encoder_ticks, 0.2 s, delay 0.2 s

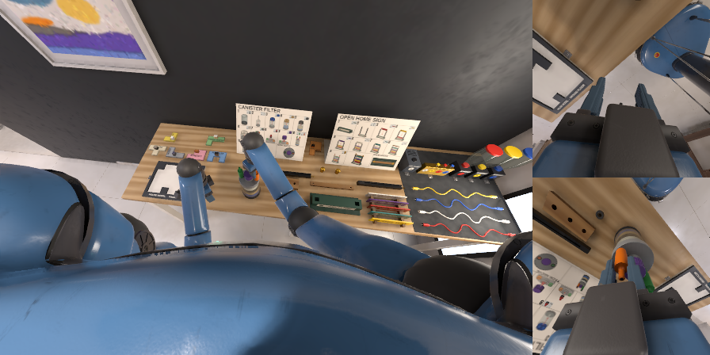R joints -39 27 78 0 -105 167, 482 106 223, 0 1 -100, -78 62 0, 24. L joints 18 -8 120 0 -112 -69, 362 306 201, 0 0 -100, -78 -62 0, 56. Torso joints 791. Base. Camera 92 8 947, 46 6 -89, 13 -99 0
1610,2357,2936,2051,854,3948,24,2250,1960,3408,2049,775,1259,56,791,0,0,2048

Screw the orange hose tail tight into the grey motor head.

1609,2357,2938,2046,848,3948,39,2249,1960,3410,2049,774,1260,56,791,0,0,2048
